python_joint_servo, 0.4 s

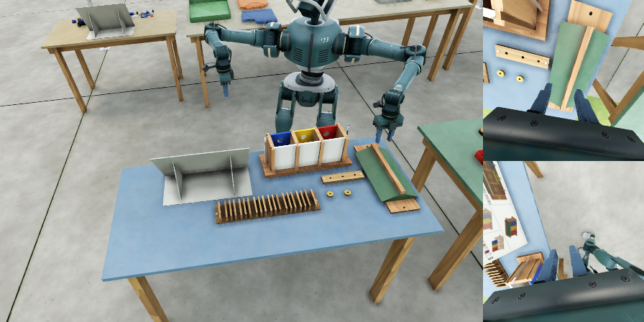R joints 127 68 -117 101 -76 95 97, 430 -379 311, 0 0 -100, -93 -38 0, 24. L joints 106 53 -114 80 -82 78 -134, 542 373 212, 8 3 -100, -37 93 0, 44. Torso joints 420. Base. Camera 1774 73 1203, -69 -20 -69, -23 97 -5
right.servo_j([2.211, 1.193, -2.035, 1.754, -1.327, 1.662, 1.700])
right.gripper.move(0.024)
left.servo_j([1.846, 0.931, -1.983, 1.389, -1.436, 1.355, -2.339])
left.gripper.move(0.044)
torso.move(0.420)
base.move(0.000, 0.000, 0.000)

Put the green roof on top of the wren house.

right.servo_j([2.212, 1.192, -2.035, 1.752, -1.325, 1.664, 1.700])
left.servo_j([1.682, 0.859, -1.992, 1.086, -1.347, 1.310, -2.588])
torso.move(0.419)
